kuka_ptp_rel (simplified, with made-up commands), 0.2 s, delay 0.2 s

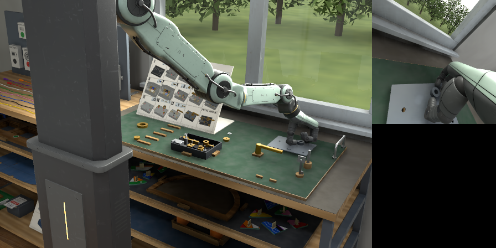R joints 19 42 39 -16 -47 26, 786 -269 20, 1 0 -100, 78 -62 1, 20, tips 22 29 128, 23 83 130, 8 53 90, -13 48 80. Torso joints 748. Base. Camera -799 -758 735, 78 51 -37, 55 -83 1

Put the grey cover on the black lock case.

GRIP(13.8)
SET_thumb({thumb_x 0.1, thumb_y -3.8, thumb_z 0.1})
SET_index({index_x 0.3, index_y -2.7, index_z 0.3})
